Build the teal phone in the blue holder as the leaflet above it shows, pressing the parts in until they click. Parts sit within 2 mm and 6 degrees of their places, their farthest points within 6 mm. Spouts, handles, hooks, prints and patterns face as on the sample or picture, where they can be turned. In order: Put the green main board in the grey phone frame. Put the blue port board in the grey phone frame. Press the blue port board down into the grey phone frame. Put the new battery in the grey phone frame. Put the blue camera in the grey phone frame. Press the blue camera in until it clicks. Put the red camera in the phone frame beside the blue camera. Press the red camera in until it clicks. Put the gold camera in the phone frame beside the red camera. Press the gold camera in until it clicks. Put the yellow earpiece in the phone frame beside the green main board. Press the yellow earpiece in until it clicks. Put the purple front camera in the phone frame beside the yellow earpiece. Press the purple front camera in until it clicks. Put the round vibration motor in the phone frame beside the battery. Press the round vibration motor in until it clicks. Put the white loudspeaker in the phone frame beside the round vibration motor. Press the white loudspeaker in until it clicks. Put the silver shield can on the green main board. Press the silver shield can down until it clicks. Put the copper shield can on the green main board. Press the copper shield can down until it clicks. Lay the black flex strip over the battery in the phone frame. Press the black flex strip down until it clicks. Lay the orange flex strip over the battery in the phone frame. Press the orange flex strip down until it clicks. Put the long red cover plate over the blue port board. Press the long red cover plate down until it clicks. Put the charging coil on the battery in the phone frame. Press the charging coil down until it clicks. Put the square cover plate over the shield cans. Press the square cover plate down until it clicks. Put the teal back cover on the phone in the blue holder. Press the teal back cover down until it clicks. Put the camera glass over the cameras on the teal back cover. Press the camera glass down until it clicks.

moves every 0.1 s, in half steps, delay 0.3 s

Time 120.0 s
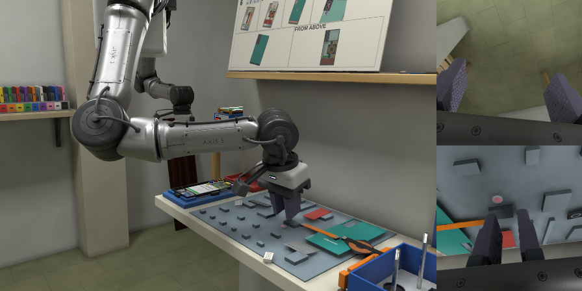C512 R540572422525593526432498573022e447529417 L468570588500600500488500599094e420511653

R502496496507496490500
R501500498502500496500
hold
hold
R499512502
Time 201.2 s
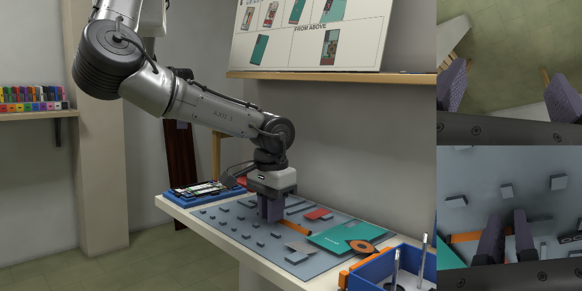C512 R534575423505600505440500580015e460497399 L468554588500600500489500599094e420494652

R527496504501500498500
hold
hold
hold
R502506490
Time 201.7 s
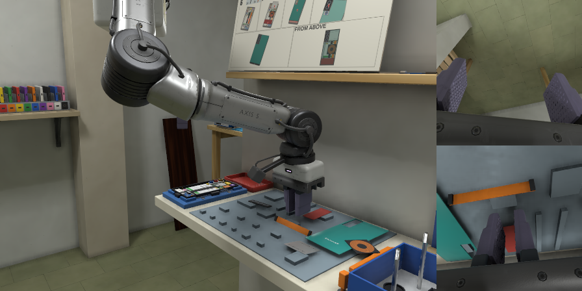C512 R547573425508599506440500580015e468500403 L469554588500600500489500599094e420494652

R504512482
R502516481
R501516485
R502510492
R502502496
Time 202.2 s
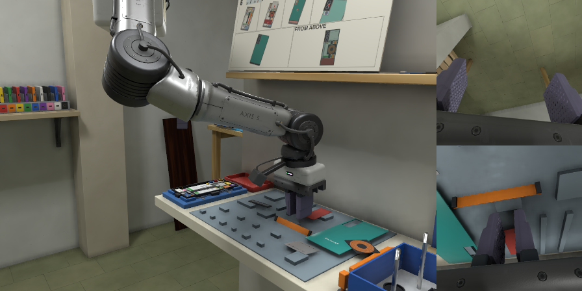C512 R547575423508599506440500580015e469500403 L468554588500600500488500599094e420494652

R495498496
R490498493
R486498491
R489498490
R489500490
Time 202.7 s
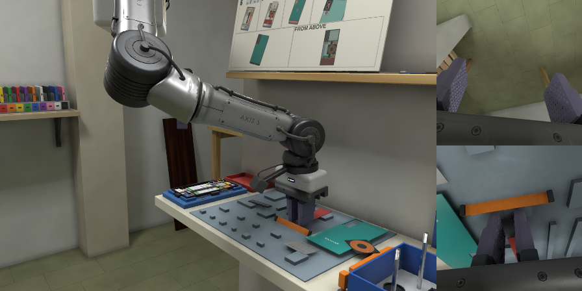C512 R547576421508599506440500580015e468500402 L469554588500600500488500599094e420494652

R489498490
R493486492502508501500
R498476495501518503506
R501484494502538505500
R501496489502560505500
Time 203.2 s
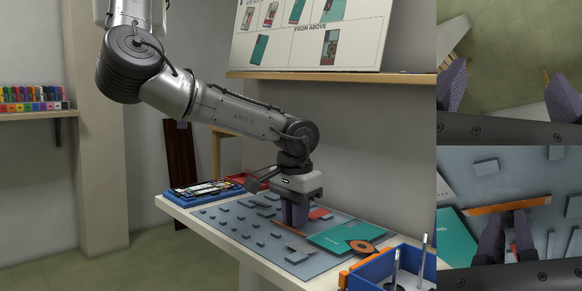C512 R543576418508599506441500581015e465498400 L468554588500600500488500599094e420494652

R500502487501570507500
R502500486501572507500
R504500486501574507500
R502500486501574507500
R501502485499574506500
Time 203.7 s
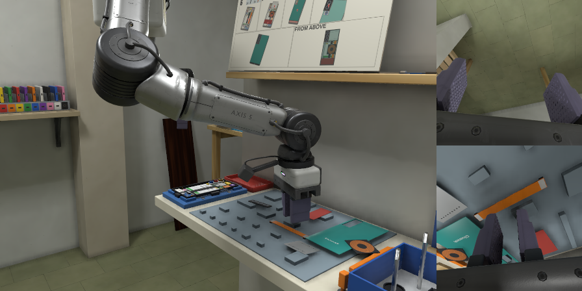C512 R543573415506600504485497599021e464501403 L468554588500600500488500599094e420494652

R501502485499574506500
R501500487497572505500
R501500487497568505500
R501500489498552504500
R502500492499536502500
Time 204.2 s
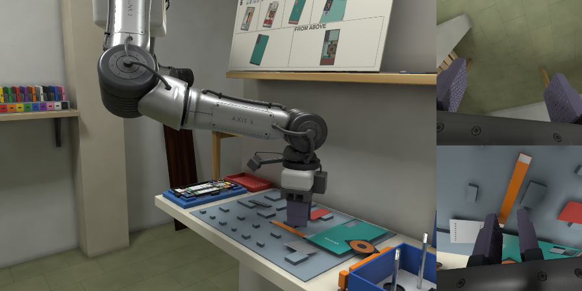C512 R544573411502600502554497584021e464508411 L468554588500600500488500599094e420494652

R502500496499518502500
hold
R500500500498500499500
hold
hold
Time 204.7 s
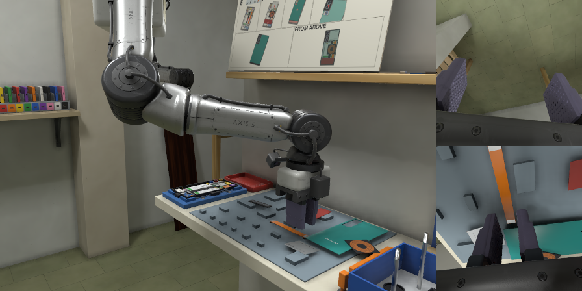C512 R544573409499600501580500560021e465510414 L468554588500600500488500599094e420494652

R496512505
R491522509
R492526507
R499522502
R503512499
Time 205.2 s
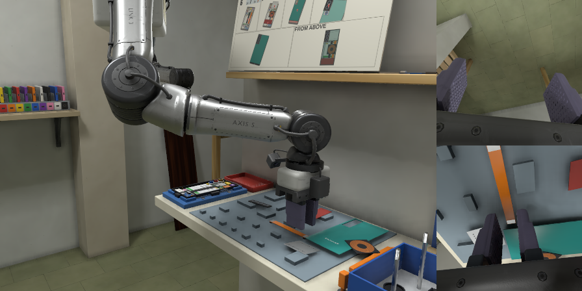C512 R544575410500600500580500560021e464511415 L469554588500600500488500599094e420494652

R500506500
hold
hold
R500498500501500498497
hold
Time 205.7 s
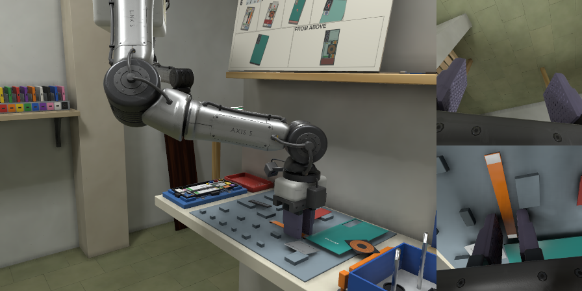C512 R543579411500600500580500560021e464512416 L468554588500600500488500599094e420494652

R500500500
hold
R500500500500500500497
R500500500
R500500500499500502497
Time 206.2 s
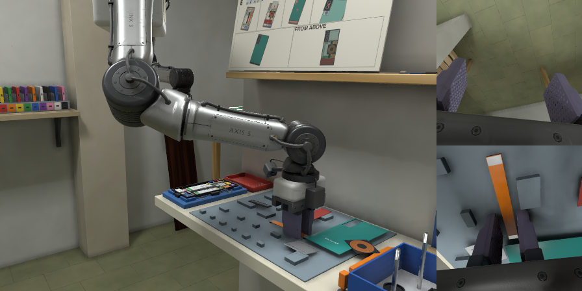C512 R543579411501600500580499560018e464512416 L468554588500600500488500599094e420494652

hold
R500500500500500500497
hold
hold
hold
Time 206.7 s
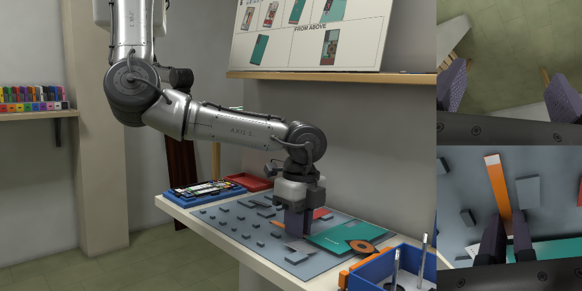C512 R543579411500600500580500560012e464512416 L469554588500600500488500599094e420494652

R499478502500498500500
R495458506500494500500
R477460531500474500500
R454474560500450500500
R440488580502436501500
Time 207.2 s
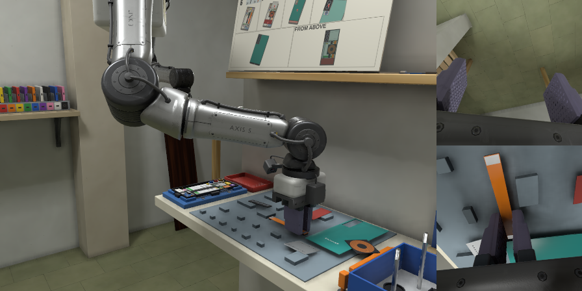C512 R543574411500600500579500562012e463511414 L468554588500600500488500599094e420494652

R437498583502434501500
R439500582500432500500
R439500584500432500500
R436500585502432501500
R437500583502432501500
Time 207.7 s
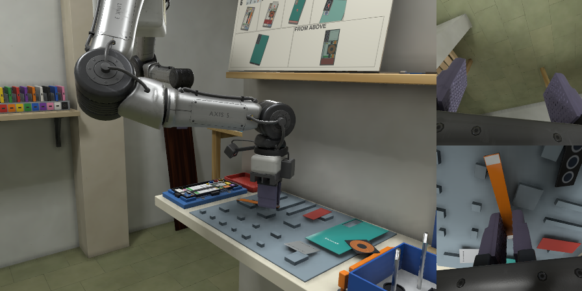C512 R528570431500600500533500594012e451507409 L468554588500600500488500599094e420494652

R439500584500432500500
R439500582500432500500
R445502576502440501500
R453504562502450501500
R468508545500464500500
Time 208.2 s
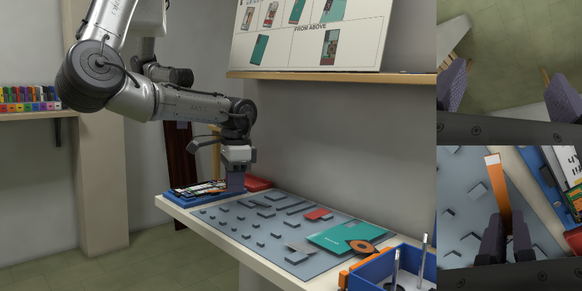C512 R510570455500600500468500595012e447504406 L468554588500600500488500599094e420494652

R480510528500478500500
R491508514502488501500
hold
R501500498500500500500
hold
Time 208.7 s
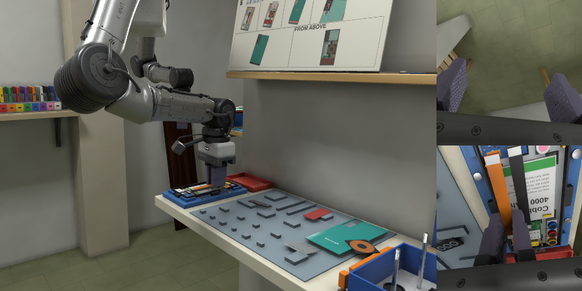C512 R502572466500600500441500581012e448505408 L468554588500600500488500599094e420494652

hold
R498504499
R499508497501502498500
R498508499
R500506500
hold
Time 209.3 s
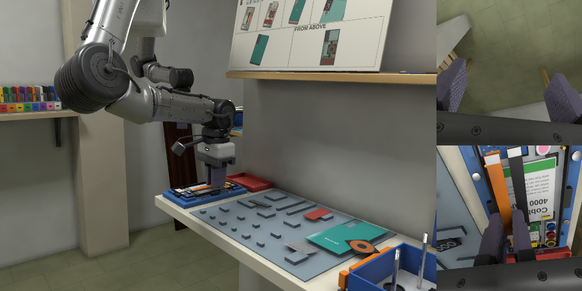C512 R502573465500600501441500581012e447505408 L468554588500600500488500599094e420494652

R500502500500500500504
hold
R500498500
R500488500
R501478498
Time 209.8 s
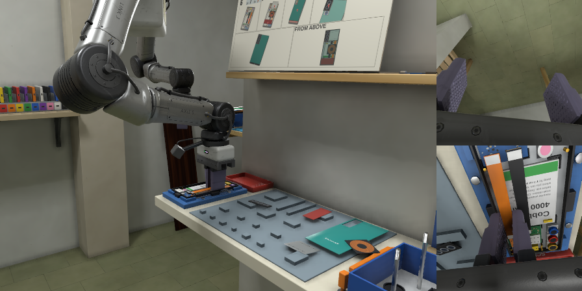C512 R502574465501600501442500581012e447505408 L468554588500600500488500599094e420494652

hold
R500496500
hold
hold
R486502491500492500497
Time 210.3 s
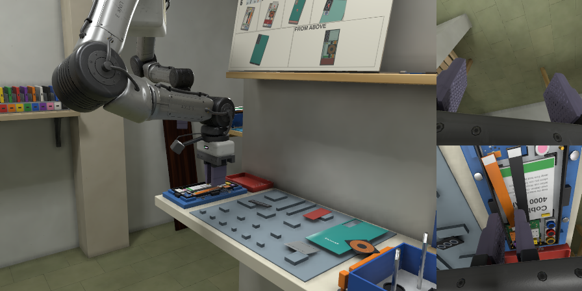C512 R502571465501600501442500581016e447504407 L468554588500600500488500599094e420494652

R475506484499486502500
R475512484499486502500
R483516490500490500497
R493514497
R498510499500500500497
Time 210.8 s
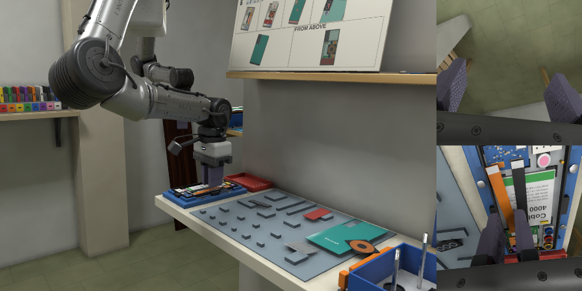C512 R499572463500600500437500577013e446502404 L468554588500600500488500599094e420494652

hold
R498502504500500500497
R498502504500506500500
R496504505502514501500
R496504505502518501500
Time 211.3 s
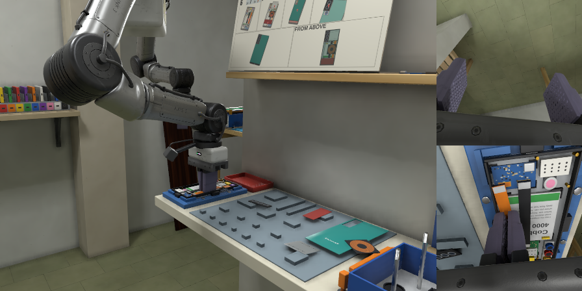C512 R498574461501600500434500575000e446501404 L469554588500600500488500599094e420494652

R496502503502518501500
R499502502
R499500502500504500500
R499492502
R499482502e496498500
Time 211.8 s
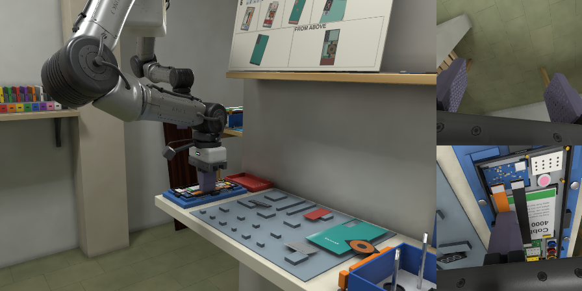C512 R497574462500600501444500583000e443502405 L469554588500600500488500599094e420494652

R501486498
R500494500
hold
hold
R501510498
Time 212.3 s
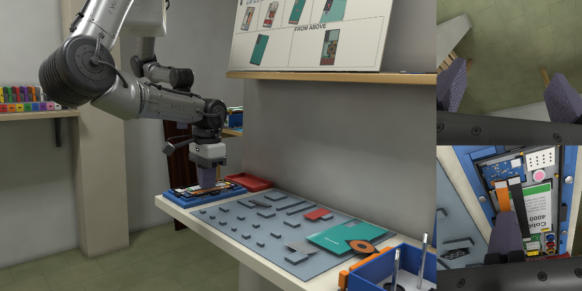C512 R497572462500600500445500583000e443502405 L468554588500600500488500599094e420494652

R504518497
R503514499
R500508500
R500504500
R500504500499498502500
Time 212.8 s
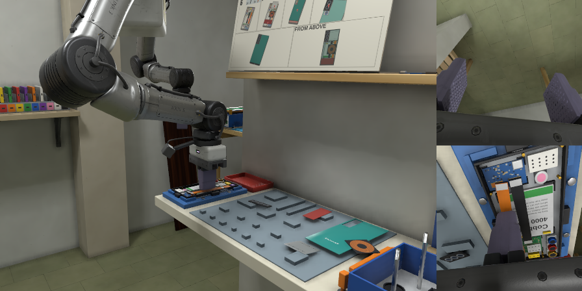C512 R497574462500600500445500583000e443503406 L468554588500600500488500599094e420494652

R500504500499492502500
R498504499500486500500
R498504499500488500500
R498506499
R500512500
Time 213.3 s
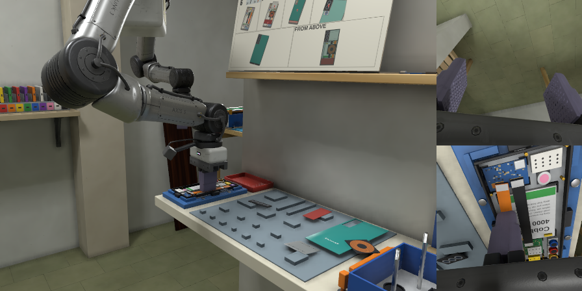C512 R497574462500600500441500581000e444502405 L468554588500600500488500599094e420494652

R500518500
R498524499
R498532499
hold
R498532499
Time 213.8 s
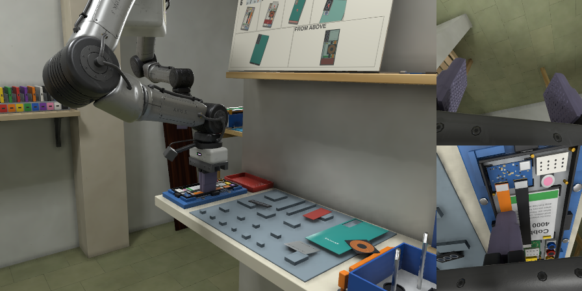C512 R497575462500600500438500579000e445502405 L468554587500600500489500599094e420494652

hold
hold
R500512500
R506494496498500499538
R534482480
R565476460
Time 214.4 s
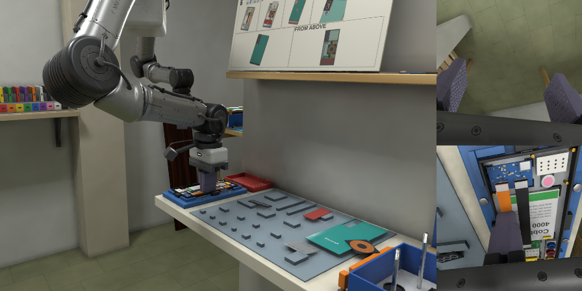C512 R497575462499600500438499579000e445502405 L468554588500600500488500599094e420494652

R581484450
R584496449500498500500
R584500449
R586500450500498500500
R586500448
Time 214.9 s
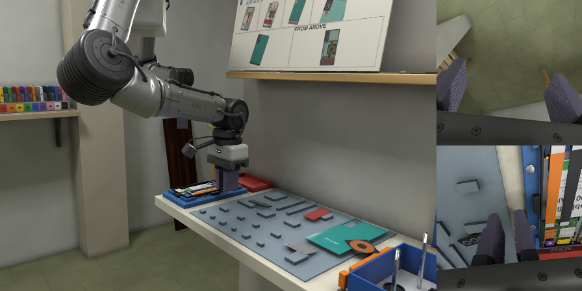C512 R514571452500600500438500578025e455500401 L468554588500600500488500599094e420494653

R584500449500498500500
R584500449
R583500451500498500500
R576500456
R564502462
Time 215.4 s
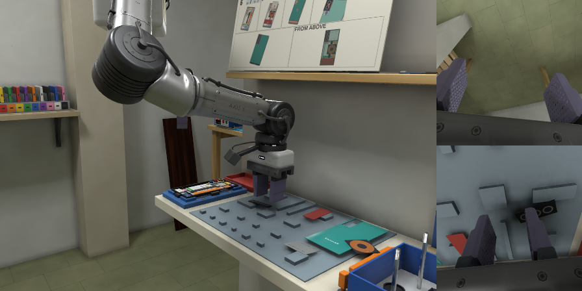C512 R537571437499600500436500577038e469499401 L468554588500600500489500599094e420494653

R547506471
R531508481
R513506491
R504502497
hold
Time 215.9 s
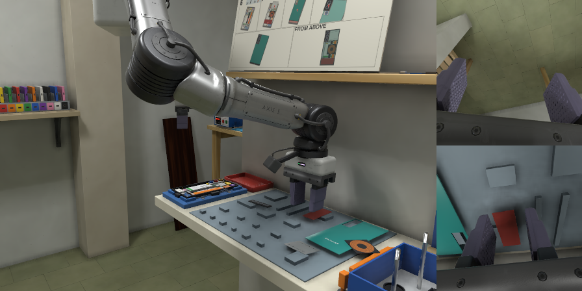C512 R553572428499600500436500577038e480499405 L468554588500600500489500599094e420494653

hold
R499512502
R499522502
R499524502
R500520500
R500512500
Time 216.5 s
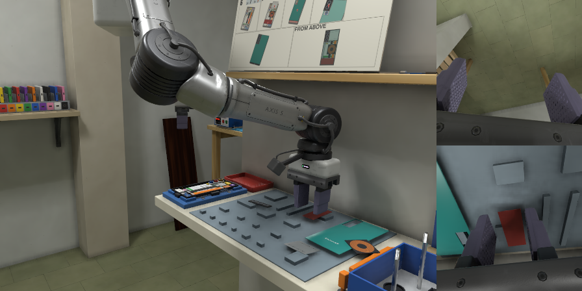C512 R553574428499600500436500577038e480500406 L468554588500600500488500599094e420494652

R500504500500498500500
hold
hold
R500500500500500500497
hold
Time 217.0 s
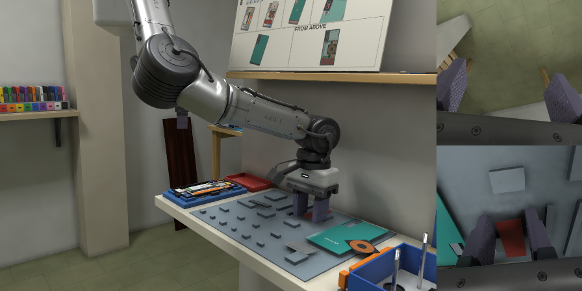C512 R553577428500600500435500576038e480501407 L468554588500600500488500599094e420494652

hold
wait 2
R500500500500500500497
hold
R500500500500500500497
hold
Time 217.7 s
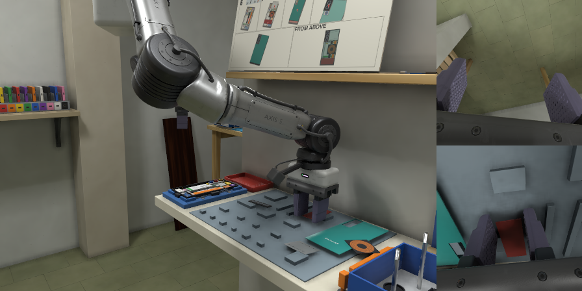C512 R553577428500600500435500576032e480501407 L468554588500600500488500599094e420494652

R498500499500500500497
hold
R500500500500500500497
R502500501500500500497
R500502500500500500497
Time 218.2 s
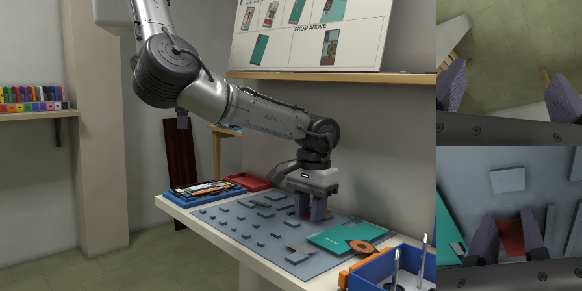C512 R553577428500600500435500576029e480501407 L468554588500600500488500599094e420494652

hold
R500500500
R500500500500500500497
R500496500
R495480502500498500500
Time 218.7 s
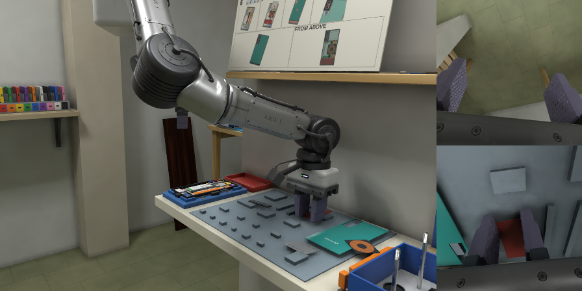C512 R553577428500600500435500576029e480501407 L468554588500600500488500599094e420494652

R484464506500490500500
R455468516500470500500
R423482528500450500500
R404494535500438500500
R403500538500436500500
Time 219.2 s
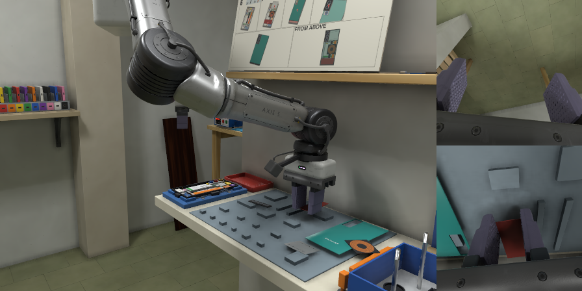C512 R549572430500600500427500569029e477498402 L469554588500600500488500599094e420494652

R405500537502436501500
R403500538502434501500
R402500536500436500500
R403500536499436502500
R405500537501436503500e475484488
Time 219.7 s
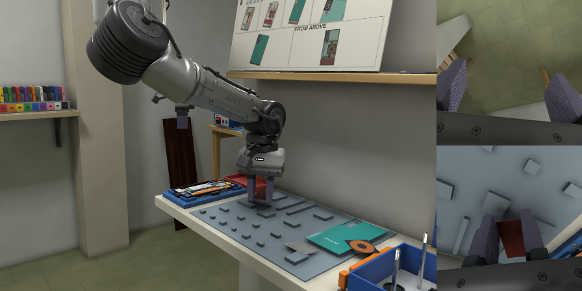C512 R522571440500600500401500515029e466489392 L469554588500600500488500599094e420494652

R405500537502436501500
R411502534500442500500
R425502529500450500500
R446506521500464500500
R465510512500478500500
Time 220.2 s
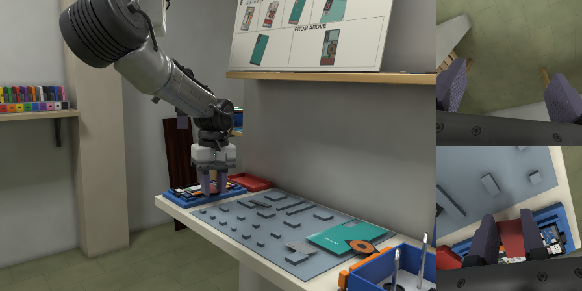C512 R496571450500600500410500457029e460484389 L468554588500600500488500599094e420494652

R483506508502490501500
hold
hold
hold
hold
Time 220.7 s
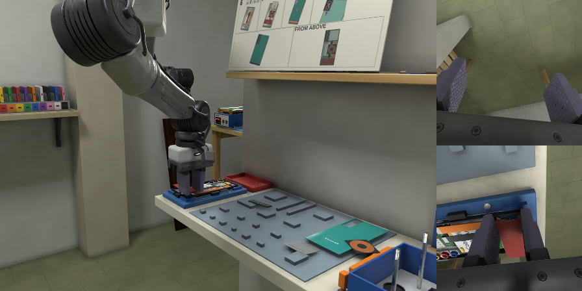C512 R487572453500600500420500440029e458484389 L468554588500600500488500599094e420494652

R503506499496500498500
R503508499495498497500
R499508502
R500506500
R500504500
R500502500500500500510
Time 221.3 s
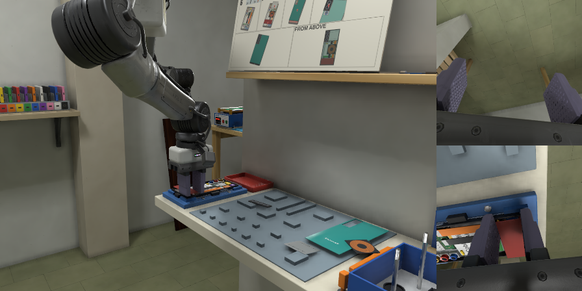C512 R488573453501600498421500439029e458486390 L468554588500600500488500599094e420494652

R500500500500500500504
R500498500
R500488500
R500480500
R500484500
